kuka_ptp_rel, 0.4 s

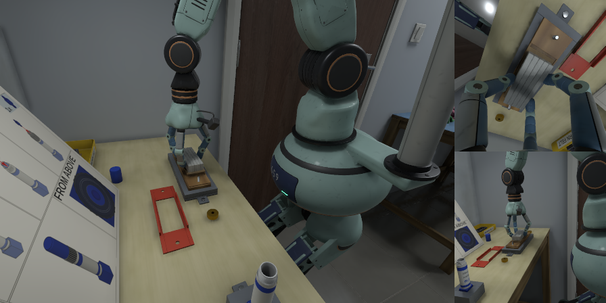R joints 8 15 134 5 21 -22, 309 -47 56, 0 1 -100, 99 15 0, 50, tips 0 -36 146, 28 15 146, -27 16 146. Torso joints 200. Base. Camera 360 469 337, -27 -85 -45, -96 27 7

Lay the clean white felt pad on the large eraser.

PTP_REL {A1 -0.52, A2 0.21, A3 -0.31, A4 -0.54, A5 0.32, A6 2.72}
GRIP(35.0)
